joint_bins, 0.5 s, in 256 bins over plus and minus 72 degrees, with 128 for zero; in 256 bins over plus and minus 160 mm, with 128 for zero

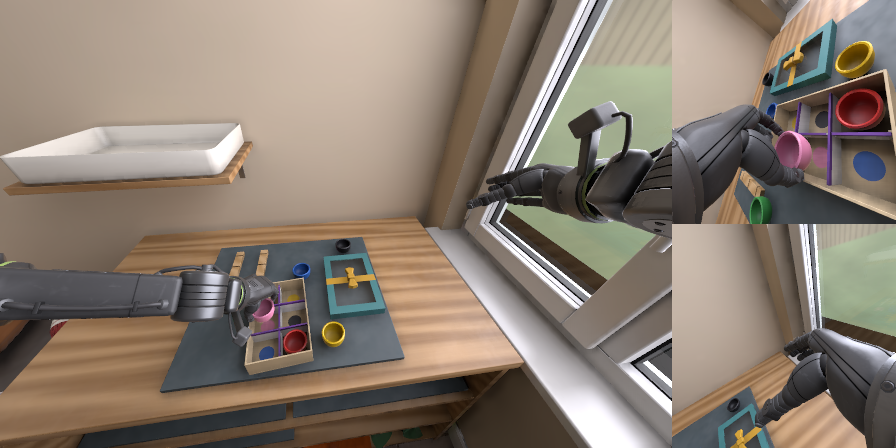R joints 35 106 0 141 73 -65 129, 427 -290 385, 64 49 -59, 61 -79 0, 81, tips 13 -10 103, 18 89 104, 3 90 105, -11 90 102, -24 88 86. L joints 111 46 -126 128 47 -48 56, 467 116 96, 15 17 -97, -74 67 0, 32, tips 12 -9 105, 13 -69 106, 5 -38 52, -8 -35 47, -19 -35 43. Torso joints 605. Base. Camera 140 -12 552, 81 -11 -58, -13 -99 0

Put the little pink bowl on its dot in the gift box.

129 128 127 128 127 128 128 255 128 128 128 128 128 128 128 128 128 128 128 128 128 128 128 116 126 127 124 113 129 135 52 128 128 128 128 128 128 128 128 128 128 128 128 128 128 128 129 128 128 128
